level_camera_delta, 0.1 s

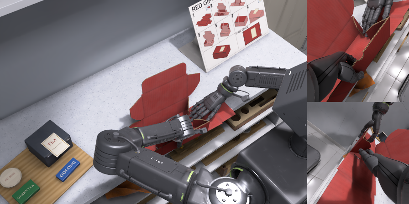R 239 1169 838, -1 100 -1, -88 -2 -47, 26, tips 46 87 62, 25 122 76, 4 129 86, -14 122 82, -33 103 71. L 95 1146 689, 8 97 -23, 29 -24 -93, 32, tips 17 -35 102, 17 -79 106, 3 -80 105, -10 -81 102, -23 -80 90. Base. Camera 2021, 1 79 61, 100 -1 0

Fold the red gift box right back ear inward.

R499501501500500500499t501500500i498501500m500500500r500500500l500500500 L499510498496500499497t501493497i500496500m500496500r500500500l500499500 B500500500
